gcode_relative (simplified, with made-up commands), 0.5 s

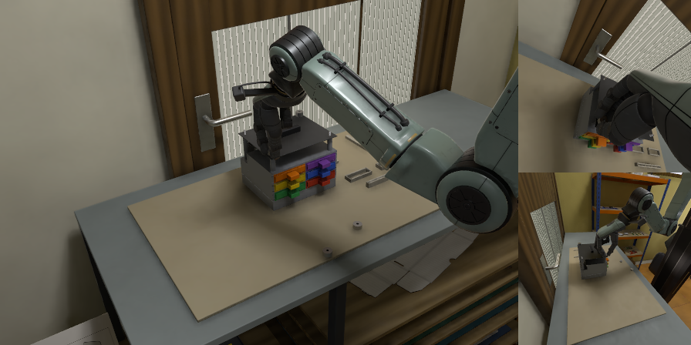R 555 237 158, -2 1 -100, 100 -6 -2, 6, tips 16 43 148, 31 65 148, 7 70 149, -14 52 67. Base. Camera -287 491 654, 82 -22 -53, -29 -95 -6

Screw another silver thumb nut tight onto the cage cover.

G91 G1 X-0.6 Y-0.6 Z12.9 A0.0 B0.1 C-0.2 S10.8
M100 (thumb) -6.2 -19.1 5.6
M100 (index) 1.9 9.2 2.4
M100 (middle) 0.6 11.3 3.4
